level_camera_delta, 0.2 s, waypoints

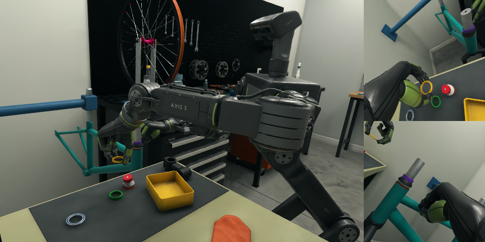R -156 397 982, -61 70 -38, -60 -72 -36, 0, tips 15 41 124, 21 51 126, 4 50 125, -12 51 122, -28 53 109. L -158 308 638, -1 100 1, 85 1 -53, 29, tips 15 -25 125, 24 -69 125, 6 -69 125, -10 -42 58, -22 -42 52. Base. Camera 414, 2 28 96, 100 -6 0

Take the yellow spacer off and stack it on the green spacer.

R500499500500500500500t501503499i499497499m500499500r500500500l500501500 L499535471500500500485t501492498i499504499m500504499r500500501l501501501 B500500500
